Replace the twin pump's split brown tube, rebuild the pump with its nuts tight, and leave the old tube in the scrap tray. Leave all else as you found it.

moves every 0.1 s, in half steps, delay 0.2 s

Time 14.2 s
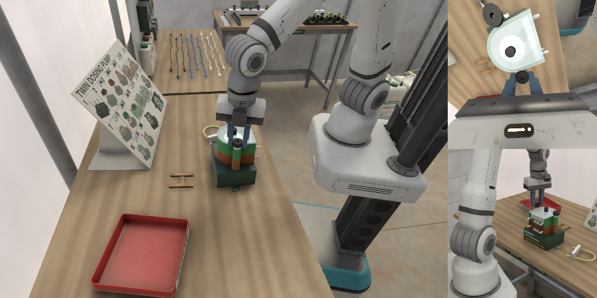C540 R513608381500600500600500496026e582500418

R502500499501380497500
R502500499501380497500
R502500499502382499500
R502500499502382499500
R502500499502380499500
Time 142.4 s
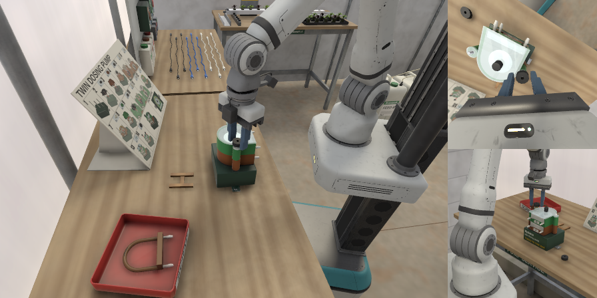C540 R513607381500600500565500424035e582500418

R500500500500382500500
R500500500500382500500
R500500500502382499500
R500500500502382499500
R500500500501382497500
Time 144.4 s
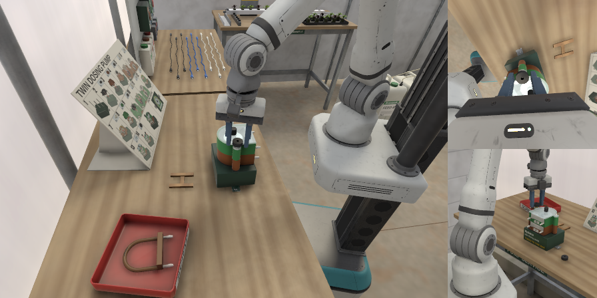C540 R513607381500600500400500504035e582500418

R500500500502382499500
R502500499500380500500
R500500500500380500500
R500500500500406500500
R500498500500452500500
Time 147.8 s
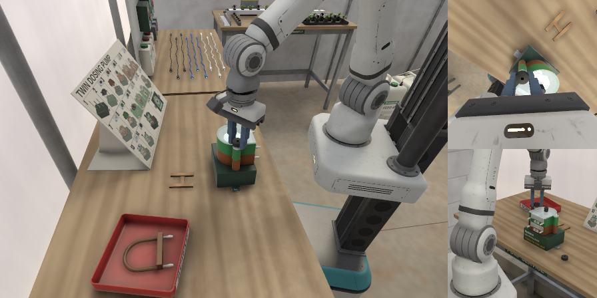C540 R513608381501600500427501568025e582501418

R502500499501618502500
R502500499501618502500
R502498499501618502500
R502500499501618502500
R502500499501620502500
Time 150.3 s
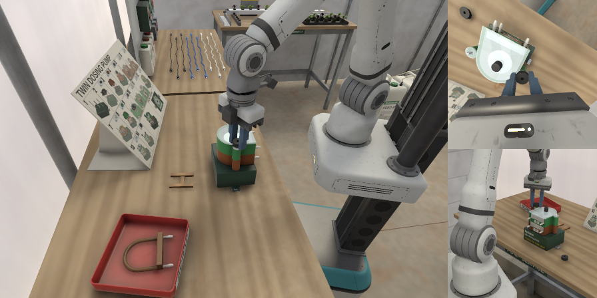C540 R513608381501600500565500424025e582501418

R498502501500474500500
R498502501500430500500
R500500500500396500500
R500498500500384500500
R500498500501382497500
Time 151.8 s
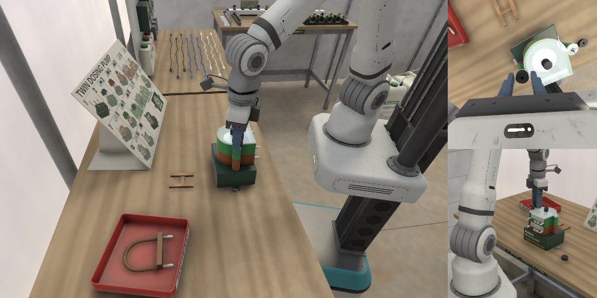C540 R513607381500600500514500599035e582500418

R500498500500382500500
R500500500502380499500
R500500500502380499500
R500500500502382499500
R500500500500382500500
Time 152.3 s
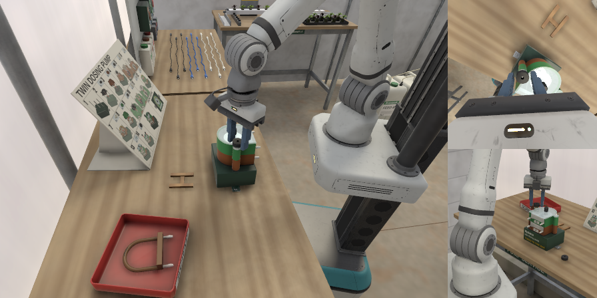C540 R513607381500600500428500570035e582500419

R500500500499382498500
R500500500501382497500
R500500500502382499500
R500500500500382500500
R500498500500380500500
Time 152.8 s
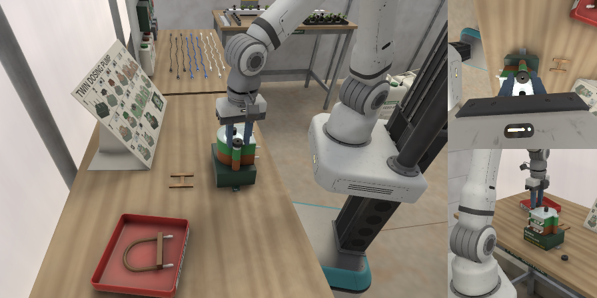C540 R513607381500600500404500473035e582501418

R500498500500380500500
R500500500500406500500
R500500500500452500500
R500500500
hold
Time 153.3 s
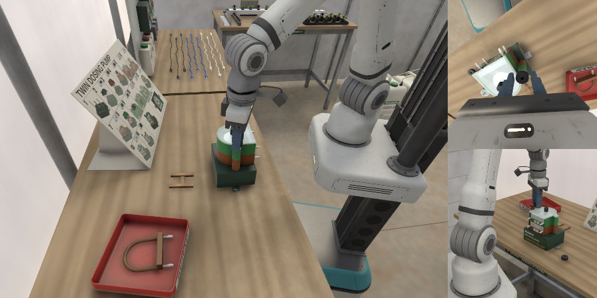C540 R513607381500600500481500402035e582500418

hold
R501500502500500500500
R500500500500500500482
hold
hold
hold
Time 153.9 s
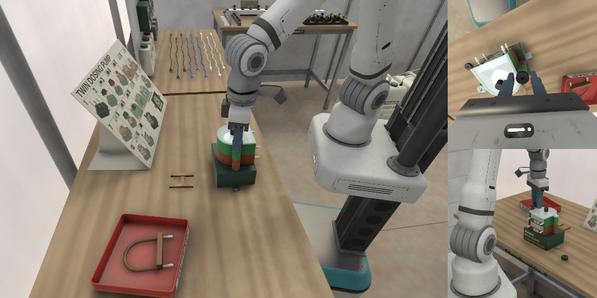C540 R513607381500600500487500401034e582500418

hold
hold
R500498500500508500500
R500498500500546500490
R500498500500588500500
R500498500498612501500
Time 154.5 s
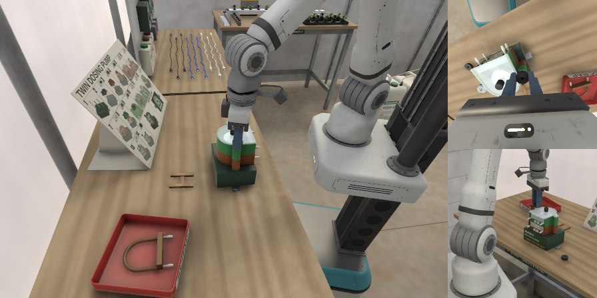C540 R513607381500600500486500401025e582500418

R500498500498618501500
R500498500498620501500
R500498500499620503500
R500498500499618503500
R500500500499618503500
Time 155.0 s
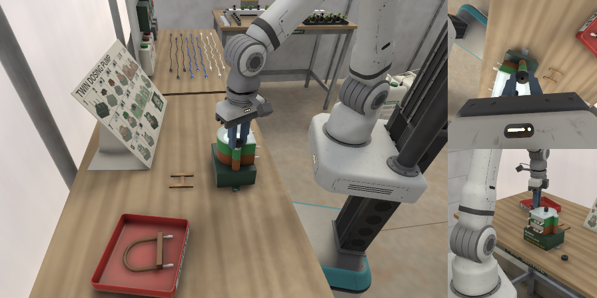C540 R513608381501600500412501452025e582501418

R500498500499618503500
R500498500501620502500
R503498501502620504500
R503498501502618504500
R503500501501618502500
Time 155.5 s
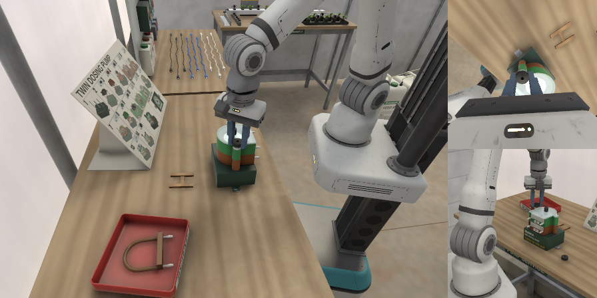C540 R513608381501600500414501552025e582501418

R503500501501618502500
R502498499501618502500
R502498499501618502500
R502498499501620502500
R502498499501620502500
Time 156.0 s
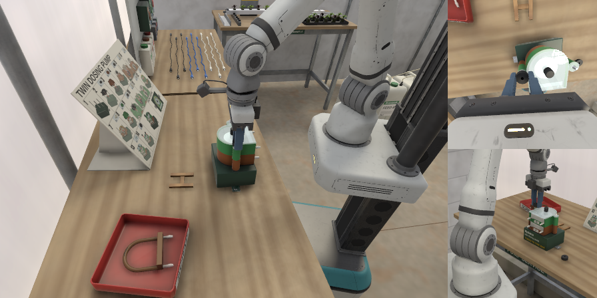C540 R513608381500600499502500600025e582501418

R502500499501618502500
R502500499501618502500
R502498499501618502500
R502498499501618502500
R502498499501618502500
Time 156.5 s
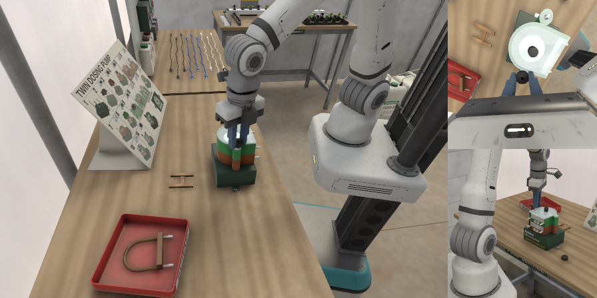C540 R513608381500600500588500548025e582501418

R502498499501620502500
R502500499501620502500
R502500499501612502500
R502498499501572502500
hold
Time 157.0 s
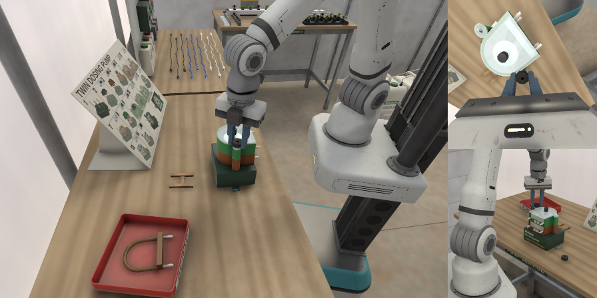C540 R513608381501600499585499448025e582501418

R500498500501504502500
hold
R500498500501500502510
hold
hold
hold
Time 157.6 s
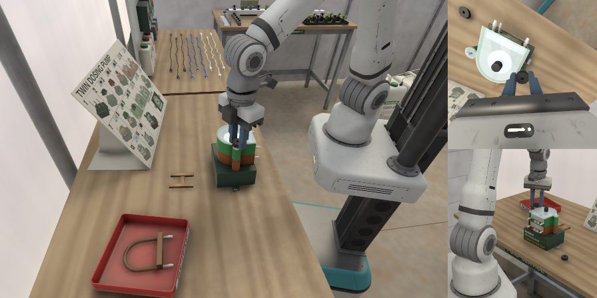C540 R513608381501600499564499424025e582501418

R502500499500492500500
R500500500500456500500
R500500500502416499500
R500500500502394499500
R500500500500390500500
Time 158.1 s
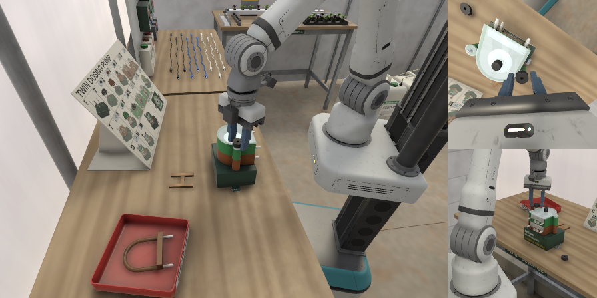C540 R513608381500600499573500432035e582500418

R500500500500388500500
R501500502500388500500
R500500500502388499500
R500500500502390499500
R500500500500390500500
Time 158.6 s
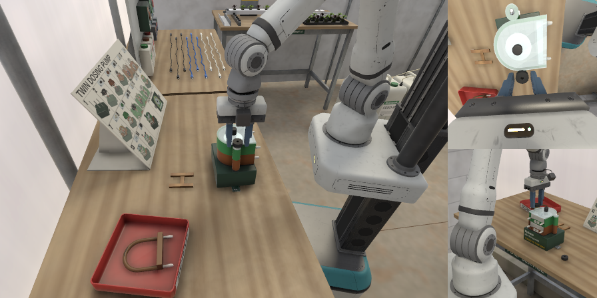C540 R513608381500600500599500511035e582500418

R500500500499390498500
R500500500501388497500
R500500500502388499500
R500500500500388500500
R501498502500390500500
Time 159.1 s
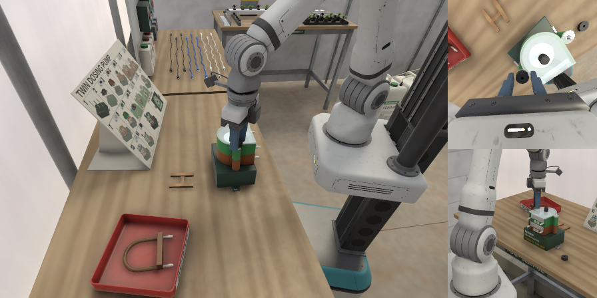C540 R513608381500600500537500593035e582501418

R500500500502390499500
R500500500502390499500
R500500500500388500500
R501498502500388500500
R502500499502388499500
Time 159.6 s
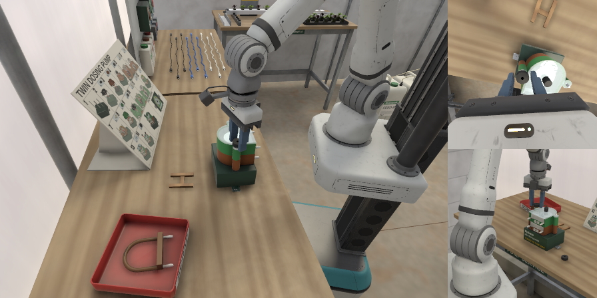C540 R513608381500600500444500583035e582501418

R502500499502390499500
R500500500501390497500
R498498501499390498500
R500500500500388500500
R500500500500396500500
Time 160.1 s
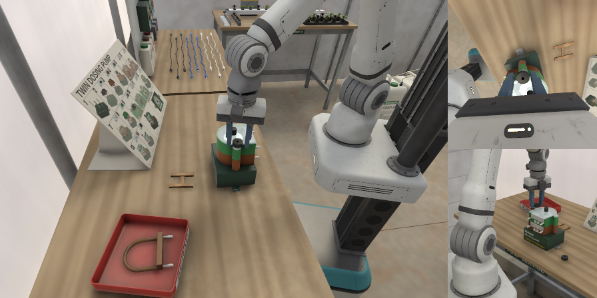C540 R513608381500600500400500499035e582501418

R502500499500432500500
R500500500
R500500500500496500500
hold
R500500500500500500482
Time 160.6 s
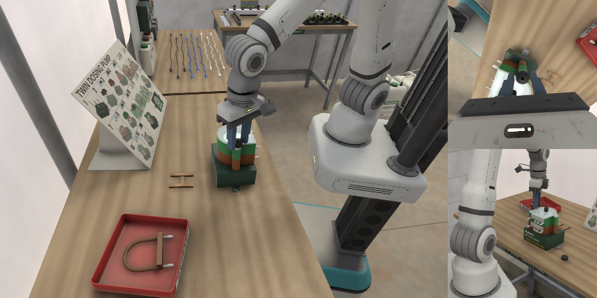C540 R513608381500600500424500436035e582501418

R500500500
hold
hold
hold
hold
R501500502500508500500
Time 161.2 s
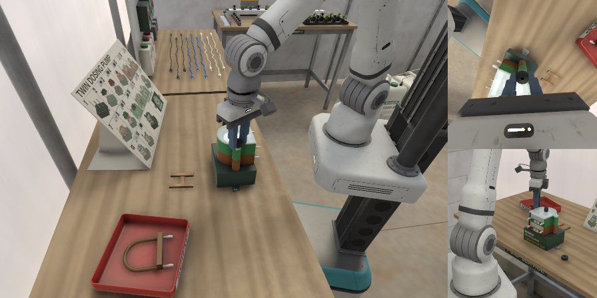C540 R513608381500600500424500435026e582501418

R501500502500546500500
R501500502500588500500
R501500502500614500500
R501500502500620500500
R501500502501620502500
R501500502501618502500
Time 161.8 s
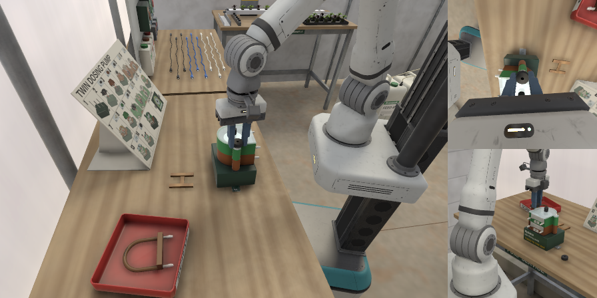C540 R513608381500600500402500481025e582501418

R501500502501618502500
R503500501501618502500
R503500501501606502500
R503500501501590502500
R503500501501582502500
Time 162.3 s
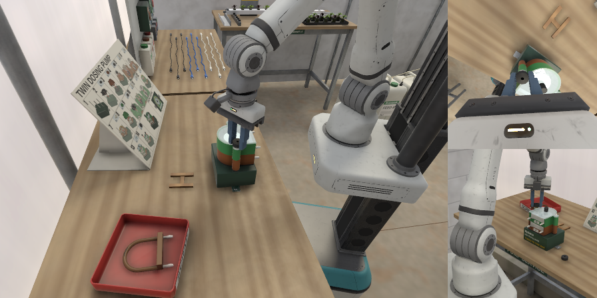C540 R513608381501600500433501575025e582501418

R503500501501580502500
R503500501501580502500
R503500501501578502500
R503500501501568502500
R503500501501558502500
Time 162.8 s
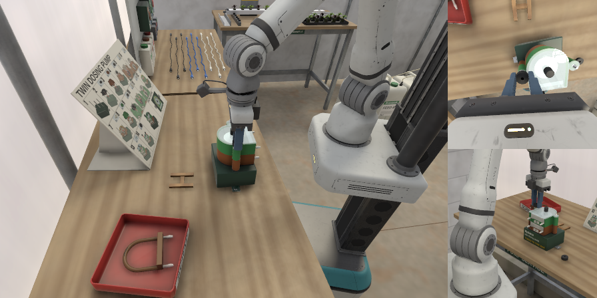C540 R513608381501600500501500600025e582501418

R502500499501554502500
R502500499501550502500
R502500499501538502500
R502500499500526500500
R502500499500520500500
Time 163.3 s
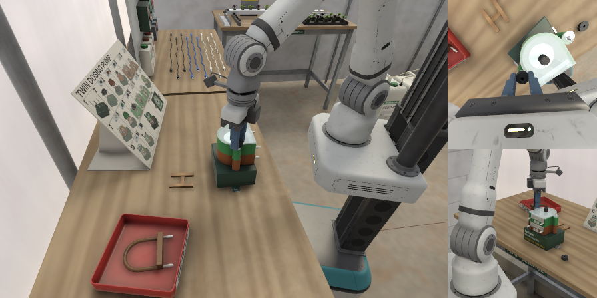C540 R513608381500600500547500588025e582501418

R502500499500518500500
R502500499500518500500
R502500499500518500500
R502500499500520500500
R502500499500520500500
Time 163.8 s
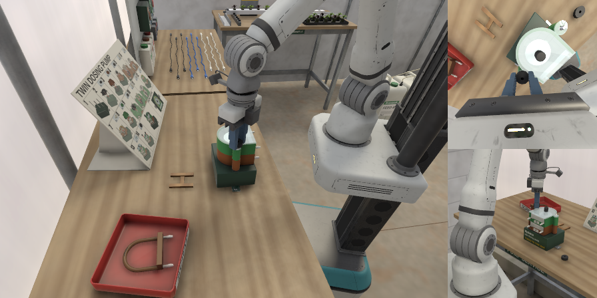C540 R513608381500600500564500577025e582501418

R502500499500518500500
R502500499500518500500
R502500499500518500500
R500500500500498500500
hold
